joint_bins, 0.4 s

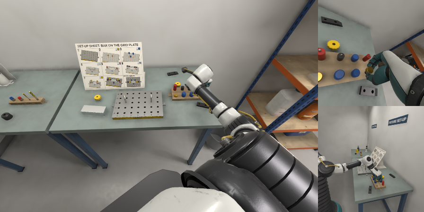R joints 8 47 82 13 -74 64, 421 -619 79, 0 0 -100, 41 -91 0, 18, tips 15 32 124, 24 65 125, 6 65 125, -10 40 60, -21 39 54. Torso joints 441. Base. Head -35 50. Camera 54 -52 679, 52 -37 -77, -58 -81 0

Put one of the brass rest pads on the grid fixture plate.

149 98 164 112 98 87 9 128 128 128 128 128 128 128 128 128 128 129 127 128 129 127 128 128 128 128 128 128
